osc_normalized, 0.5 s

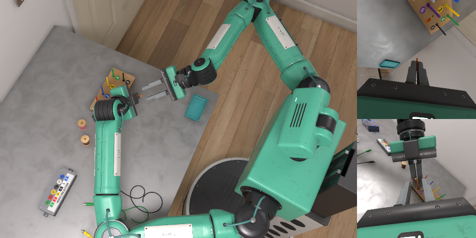R 563 16 199, 67 61 -43, 74 -46 49, 28. L 602 35 157, -2 -69 -73, 69 -53 48, 4. Camera 264 551 1457, 12 -37 -92, -87 -49 8

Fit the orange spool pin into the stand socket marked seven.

[0.062, 0.046, -0.044, 0.309, -0.129, 0.192, 0.68, 0.001, -0.003, 0.000, 0.000, 0.000, 0.000, 1.00]
